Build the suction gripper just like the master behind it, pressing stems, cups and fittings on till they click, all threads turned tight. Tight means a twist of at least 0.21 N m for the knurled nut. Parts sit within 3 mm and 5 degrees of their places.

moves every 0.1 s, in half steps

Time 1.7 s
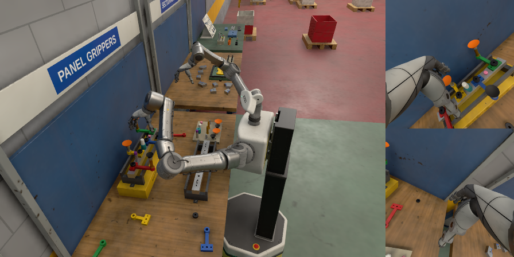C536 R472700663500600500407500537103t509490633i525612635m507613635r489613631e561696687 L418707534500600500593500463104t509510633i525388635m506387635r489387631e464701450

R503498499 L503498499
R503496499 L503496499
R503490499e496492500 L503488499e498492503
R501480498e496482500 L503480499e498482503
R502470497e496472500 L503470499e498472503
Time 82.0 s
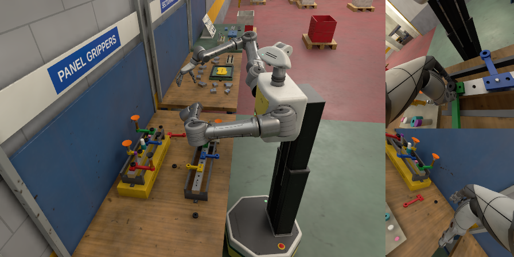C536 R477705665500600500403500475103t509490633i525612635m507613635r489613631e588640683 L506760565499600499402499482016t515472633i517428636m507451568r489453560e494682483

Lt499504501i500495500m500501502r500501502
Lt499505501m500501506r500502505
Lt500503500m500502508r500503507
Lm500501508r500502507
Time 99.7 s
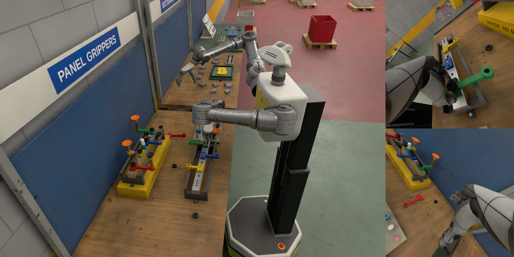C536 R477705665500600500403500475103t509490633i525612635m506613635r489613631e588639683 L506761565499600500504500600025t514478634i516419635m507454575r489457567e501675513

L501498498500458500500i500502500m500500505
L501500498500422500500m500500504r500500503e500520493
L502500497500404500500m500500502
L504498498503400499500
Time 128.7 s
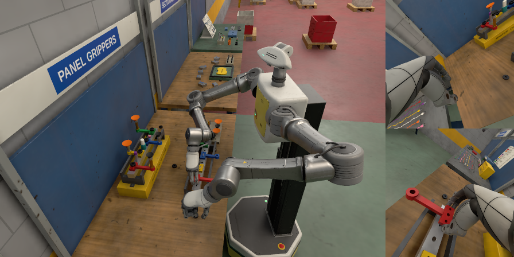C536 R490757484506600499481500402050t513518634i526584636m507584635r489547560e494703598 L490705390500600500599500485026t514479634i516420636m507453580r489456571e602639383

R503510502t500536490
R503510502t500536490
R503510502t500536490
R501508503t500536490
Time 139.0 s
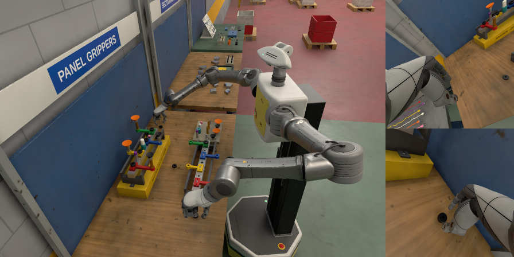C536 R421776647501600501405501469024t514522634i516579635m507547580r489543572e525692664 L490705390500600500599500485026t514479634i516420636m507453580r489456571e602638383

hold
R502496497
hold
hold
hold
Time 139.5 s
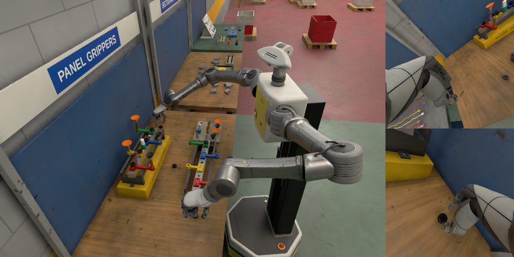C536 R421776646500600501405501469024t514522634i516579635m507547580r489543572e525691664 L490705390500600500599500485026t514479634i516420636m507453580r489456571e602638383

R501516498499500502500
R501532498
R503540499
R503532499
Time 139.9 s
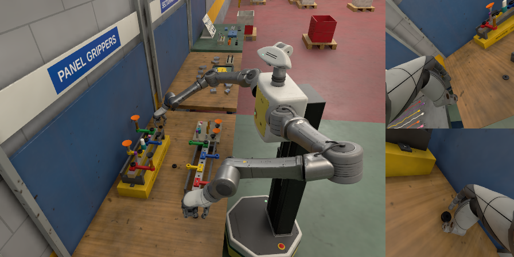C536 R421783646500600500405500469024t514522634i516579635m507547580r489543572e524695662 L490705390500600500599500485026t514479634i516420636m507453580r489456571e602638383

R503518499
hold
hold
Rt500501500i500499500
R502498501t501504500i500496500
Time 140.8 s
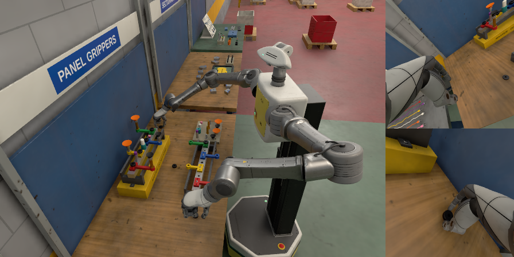C536 R421784646500600500405500469017t515527634i516574635m507547580r489543572e524697661 L490705390500600500599500485026t514479634i516420636m507453580r489456571e602638383

Rt501503500i500496500
Ri500496500
Rt500500501i500495500
Rt500502500i500497499
Rt500509498i501491497m500500497r500500497
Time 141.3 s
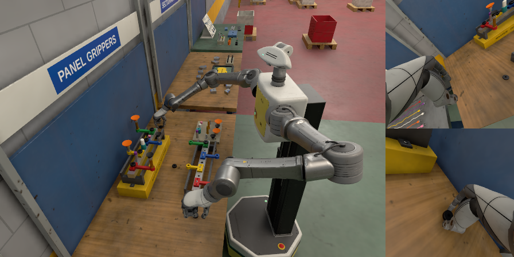C536 R421784646500600500405500469015t515527634i516570636m507547580r489543572e524697661 L490705390500600500599500485026t514479634i516420636m507453580r489456571e602638383

Rt501516496i502486496
Rt501517495i502485495m500500496r500500497
Rt501517495i502484495m500500497r500500497
Rt501517495m500500497r500500497
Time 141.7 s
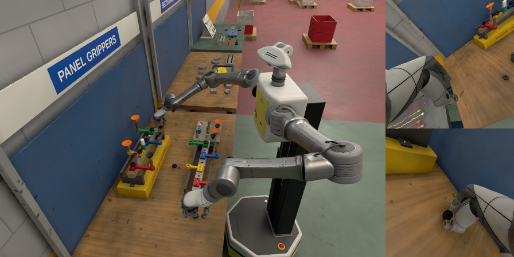C536 R421784646500600500405500469012t515530634i516569635m507547576r489544568e524697661 L490705390500600500599500485026t514479634i516420636m507453580r489456571e602638383

Rt501517495m500500497r500500497
Rt501517496m500500497r500501497
R503494499t501517496m500500497r500501497
R504476498t501517495m500500497r500501497
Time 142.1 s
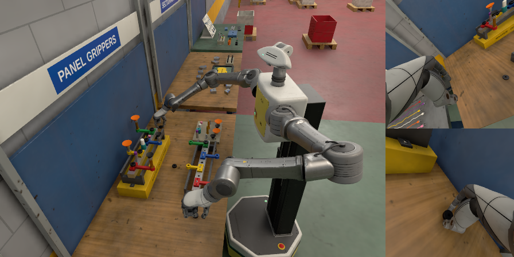C536 R421784646500600500405500469012t515530634i516569635m507547573r489544564e524697661 L490705390500600500599500485026t514479634i516420636m507453580r489456571e602638383

R506452494500496500500t501517495m500500497r500501497
R512432479499480502500t501517495m500500497
R520422461500462500500t501517495m500501497r500501498
R527424442498448499500t501517495r500501499
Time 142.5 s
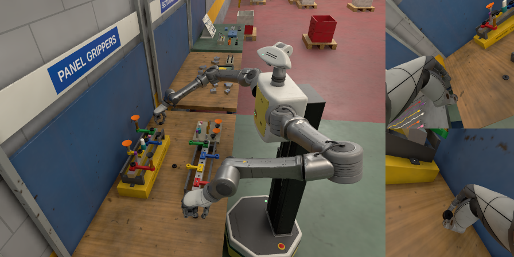C536 R423772642499600501410499456012t515530634i516569635m507547569r489545561e526689666 L490705390500600500599500485026t514479634i516420636m507453580r489456571e602638383

R532432428498440499500t501517495m500501499
R534444421498432499500t501517495
R537452420498428499500t501517495e478492485
R537460420498424499500t501517495e470498476
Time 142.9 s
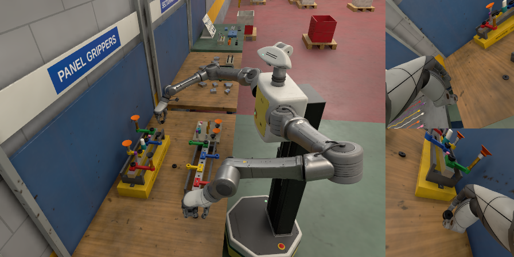C536 R429760626499600500439499421013t515530634i516569635m507548568r489546560e525685666 L490705390500600500599500485026t514479634i516420636m507453580r489456571e602638383

R534464421499424497500t501517495e460502465
R535470419499422497500t501517495e453506457
R535472419498420499500t501517495e447504451
R537476420498420499500t501517495
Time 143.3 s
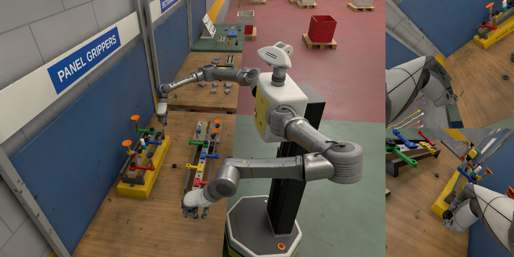C536 R436754610499600500490500400013t515530634i516569635m507548568r489546560e518685659 L490705390500600500599500485026t514479634i516420636m507453580r489456571e602638383

R537476420499420497500t501517495
R537478420501420498500t501517495
R535480419501418498500t501517495
R536482417501420498500t500517495
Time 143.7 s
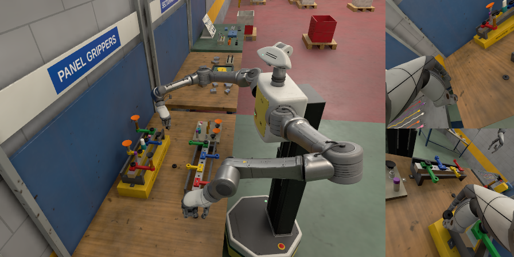C536 R443750594499600500546500411013t515530634i516569635m507548568r489546560e508686648 L490705390500600500599500485026t514479634i516420636m507453580r489456571e602638383

R536484417499422497500t500517495e448496422
R539486416498422499500t500517495
R540486415500424500500t500517495
R542486411501428498500t500517495
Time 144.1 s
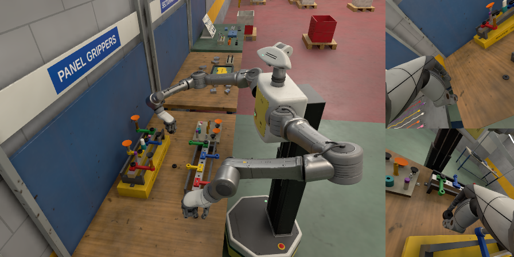C536 R451747576499600499586500449013t515530634i516569635m507548568r489546560e499685633 L490705390500600500599500485026t514479634i516420636m507453580r489456571e602639383

R541488408501432498500t500517495e464494414
R543488405500436500500t500517495e464476414
R545490401500446500500t500517495e465460413
R548490396500464500500t500517495e469464413
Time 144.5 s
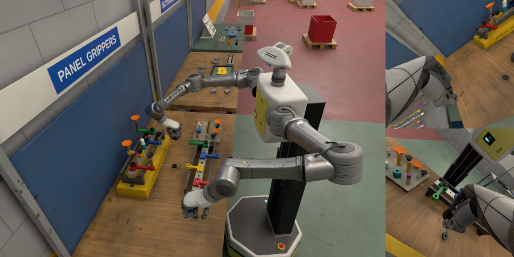C536 R459745556500600499600500492013t515530634i516569635m507548568r489546560e492681617 L490705390500600500599500485026t514479634i516420636m507453580r489456571e602638383

R550492390500482500500t500517495e480484419
R552496387t500517495e486504420
R553498388t500517495e491510423
R554500386t500517495e494510418
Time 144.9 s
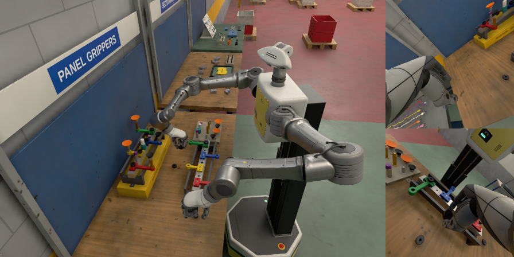C536 R470744532500600500600500500013t515530634i516569635m507548568r489546560e488679601 L490705390500600500599500485026t514479634i516420636m507453580r489456571e602638383

R553500385t500517495e496508407
R550506386t500517495e502514404
R552510387t500517495e508516403
R551514388t500517495e513514401
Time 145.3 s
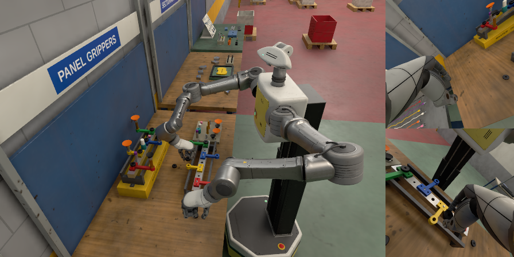C536 R480746507500600500600500500013t515530634i516569635m507548568r489546560e489681582 L490705390500600500599500485026t514479634i516420636m507453580r489456571e602638383

R549518395t500517495e519516400
R543524409t500517495e523520409
R536530426t500517495e524522422
R523534453t500517495e521524443
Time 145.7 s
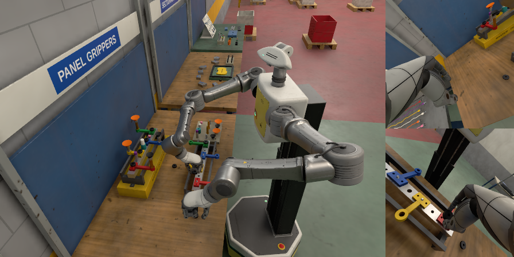C536 R489751487500600500600500500013t515530634i516569635m507548568r489546560e493685563 L490705390500600500599500485026t514479634i516420636m507453580r489456571e602638383

R512532475t500517495e517522463
R507520492t500517495e510512483
Rt499517495
Rt499517495
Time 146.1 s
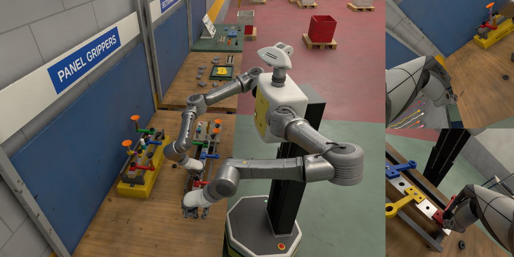C536 R490756484500600499600500500013t515530634i516569635m507548568r489546560e495687559 L490705390500600500599500485026t514479634i516420636m507453580r489456571e602638383

R501498503t499517495
Rt499517495
Rt499517495
Rt499517495
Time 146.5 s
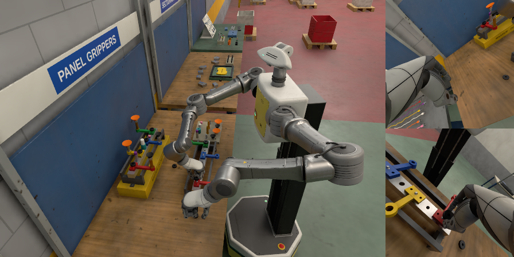C536 R490756484500600499600500500013t515530634i516569635m507548568r489546560e495687559 L490705390500600500599500485026t514479634i516420636m507453580r489456571e602638383

R502498504t499517495
R503498506t499517495
R503498506t499517495
Rt499517495i503484496
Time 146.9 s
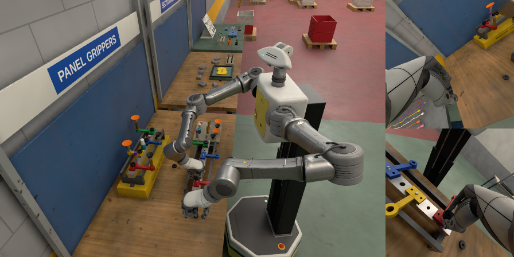C536 R490756484500600499600500500013t515530634i516569635m507548568r489546560e495688560 L490705390500600500599500485026t514479634i516420636m507453580r489456571e602638383

R502498504t499517495
Rt499517495
Rt499517495
R502500504t499516495
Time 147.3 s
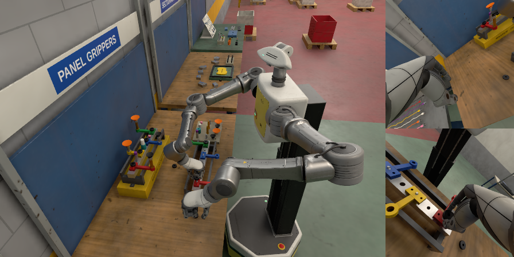C536 R490756484500600499600500500012t515530634i517570636m507548568r489546560e495688560 L490705390500600500599500485026t514479634i516420636m507453580r489456571e602638383

R502502504499500497500t499516495
R502506504t499516495
R503508502t499516495
R502510501t499516495
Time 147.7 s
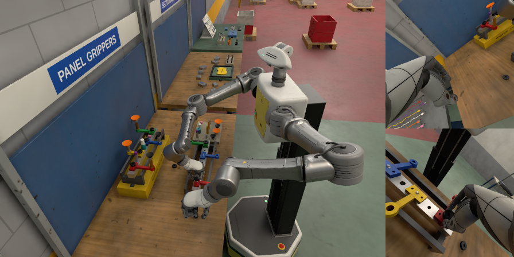C536 R490758484501600499600499500012t515530634i517570636m507548568r489546560e495689560 L490705390500600500599500485026t514479634i516420636m507453580r489456571e602638383

R502510501t499516496
R502506504t499516496
R504504505t499516496
Rt499517495
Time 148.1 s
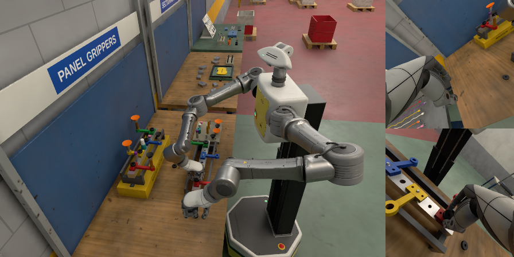C536 R490759484501600499600499500013t515530634i517570636m507548568r489546560e495690559 L490705390500600500599500485026t514479634i516420636m507453580r489456571e602638383

R502500504t499517495i502484495
Rt499517495
Rt499517495
R502500504500504500500t499517495
R502500504500540500500t499517495
R502502504500582500500t499517495e478510582
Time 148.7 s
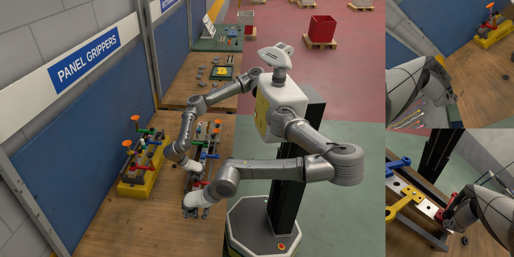C536 R490760484501600499598499481013t515530634i517569636m507548568r489546560e495691563 L490705389500600500599500485026t514479634i516420636m507453580r489456571e602638383

R501500505500606500500t499517495
R501500505501610498500t499517495
R501500505499608497500t499517495
R501502505498602499500t499516496e490484582
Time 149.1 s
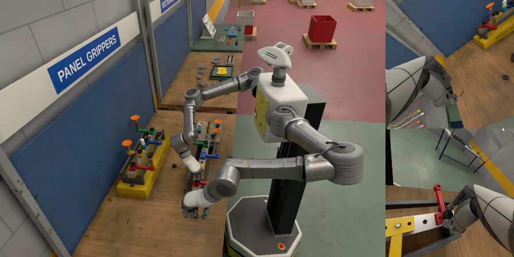C536 R490760484501600500557500418012t515531634i517570636m507548568r489546560e490691584 L490705390500600500599500485026t514479634i516420636m507453580r489456571e602638383

R502502504498598499500t499516496e498500571
R504500505498594499500t499516496e514550559
R504500505498582499500t499510497i501489497
R504500505497550501500t500502499i500497499
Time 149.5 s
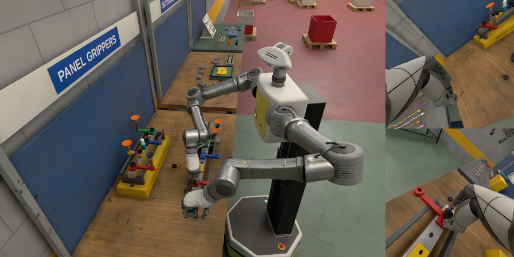C536 R490760484502600500500500400013t515531634i517571636m507548568r489546560e492697597 L490705390500600500599500485026t514479634i516420636m507453580r489456571e602638383

Rt500499500i501500500
R503500502i501500500
Rt500499500i501500500
Rt500499500i500501500
Rt499496500i499503500
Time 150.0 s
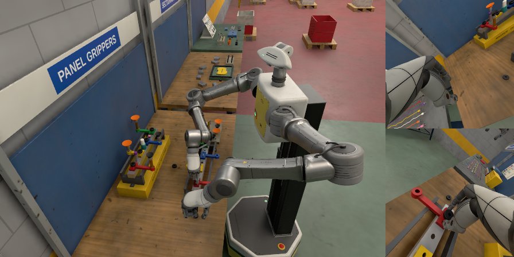C536 R490760484501600499497499400016t515529634i518573636m507548568r489546560e493700598 L490705390500600500599500485026t514479634i516420636m507453580r489456571e602638383

Ri499504500
Rm500499502r500499502
Rt500499500m500499506r500499505
R501498505m500498508r500499506
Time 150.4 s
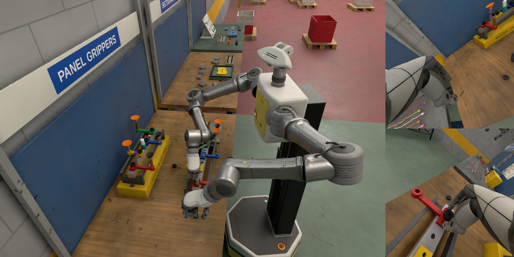C536 R490760484501600499497499400020t514525634i517577636m507547570r489545562e493700598 L490705390500600500599500485026t514479634i516420636m507453580r489456571e602638383

R497498512502500501500m500499508r500499506
R491498520503496502500m500500506r500499505
R479498525503482502500m500500502r500499504
R469498530502468501500i500497499m500501502
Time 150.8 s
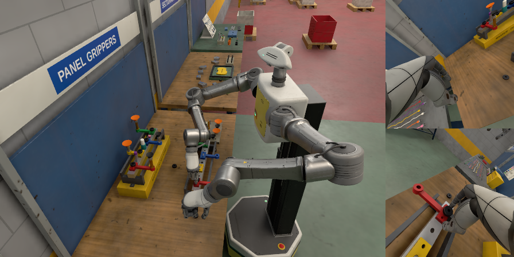C536 R488760487500600501502501400023t514525634i516582636m507547578r489544569e492697599 L490705390500600500599500485026t514479634i516420636m507453580r489456571e602638383

R471498534500464500500i500493499
R485496538498462499500i501490498
R512496532498462499500i501490498
R528496523500462500500i502492499
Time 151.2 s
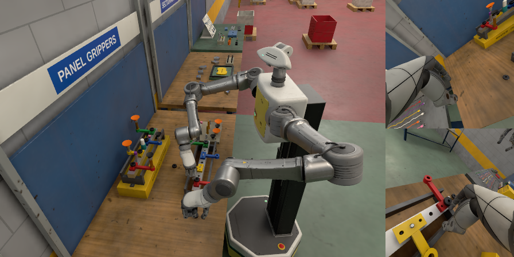C536 R484760494500600500528500404020t514525634i516575635m507547579r489544570e490689601 L490705390500600500599500485026t514479634i516420636m507453580r489456571e602638383

R539498504501462498500
R538498487503462499500i501501501
R527500474503462499500i500504501
R511500465500462500500i499505501
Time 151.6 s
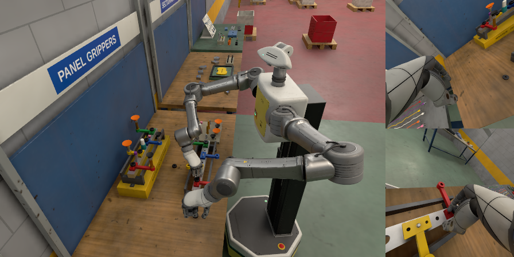C536 R491760492500600501553501415018t514525634i517572635m507547580r489544570e490689595 L490705390500600500599500485026t514479634i516420636m507453580r489456571e602638383

R490498462500462500500i499505501
R473498463500464500500i498506501
R457498471500464500500i498503500
R453500485500464500500i498497499
